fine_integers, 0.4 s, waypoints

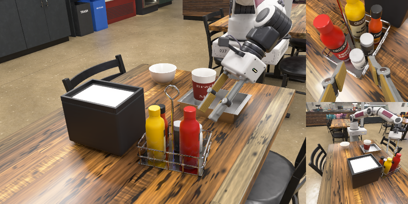R 821 157 130, 51 -38 -77, -60 -80 0, 46. Camera 1496 419 519, -74 -49 -45, -53 84 -5
82070,15704,13012,26256,-8715,9515,4582

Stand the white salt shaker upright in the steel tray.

84462,13929,9487,26303,-8624,9563,4581
